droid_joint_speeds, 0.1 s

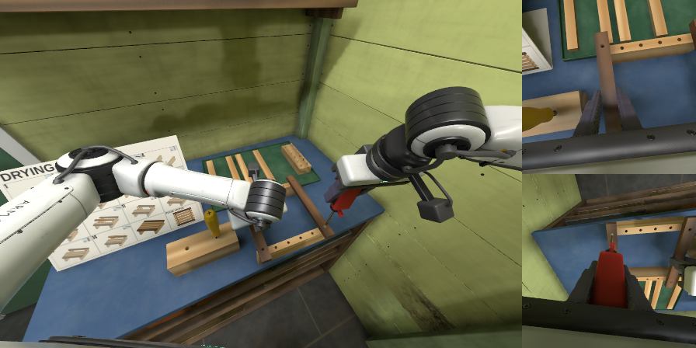R joints 99 50 -89 127 -99 84 -114, 433 -161 1015, 34 7 -94, -20 98 0, 42. L joints 77 17 -95 113 -127 100 121, 430 62 884, 40 18 -90, 44 -90 1, 27. Torso joints 385. Base. Head 5 45. Camera 151 7 1357, 70 6 -71, 9 -100 0

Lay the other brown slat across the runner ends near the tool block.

[0.00, 0.00, 0.00, 0.01, 0.00, 0.00, 0.00, 0.75, -0.02, 0.00, -0.02, -0.01, -0.02, -0.02, 0.00, 1.00, 0.000, 0.000, 0.000, 0.00, 0.00, 0.00]
